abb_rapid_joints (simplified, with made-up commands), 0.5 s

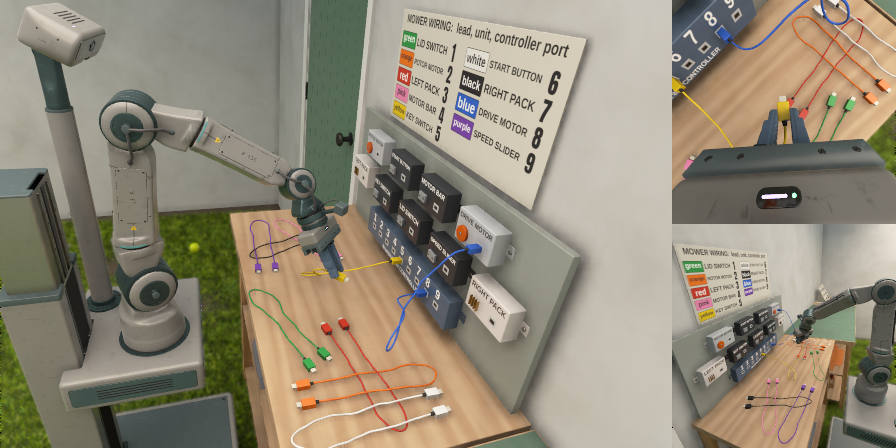R joints -21 -2 -25 122 -30 39 56, 487 -107 970, 37 -33 -87, -66 -75 0, 17. Torso joints 375. Base. Camera 198 -908 1562, 29 83 -48, 95 -29 7
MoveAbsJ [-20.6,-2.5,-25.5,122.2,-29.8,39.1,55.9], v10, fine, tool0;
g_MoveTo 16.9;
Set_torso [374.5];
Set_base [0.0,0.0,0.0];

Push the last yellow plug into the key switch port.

MoveAbsJ [-28.4,-8.9,-17.6,117.6,-16.0,55.1,39.2], v300, fine, tool0;
g_MoveTo 0.0;
Set_base [-0.1,0.0,0.0];
